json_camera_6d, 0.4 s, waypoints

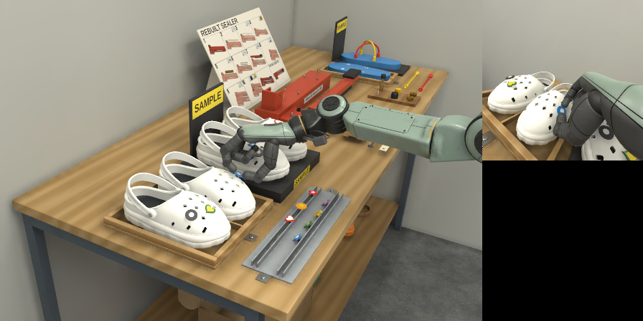R -11 34 1181, -49 84 22, -87 -49 -3, 6, tips 22 36 129, 24 71 131, 8 52 81, -13 50 72. Base. Camera 644, 2 -88 -47
{"arm": {"position": [-0.011, 0.034, 1.181], "rotation": [-0.080, 0.208, -0.975, -0.869, -0.494, -0.034], "gripper": 0.006, "thumb": [0.022, 0.036, 0.129], "index": [0.024, 0.071, 0.131], "middle": [0.008, 0.052, 0.081], "ring": [-0.013, 0.050, 0.072]}, "base": [0.000, 0.000, 0.000]}

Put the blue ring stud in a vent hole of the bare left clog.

{"arm": {"position": [-0.012, 0.036, 1.182], "rotation": [-0.081, 0.208, -0.975, -0.869, -0.494, -0.034], "gripper": 0.004, "thumb": [0.022, 0.038, 0.128], "index": [0.025, 0.067, 0.129], "middle": [0.008, 0.053, 0.081], "ring": [-0.013, 0.049, 0.072]}, "base": [0.000, 0.000, 0.000]}
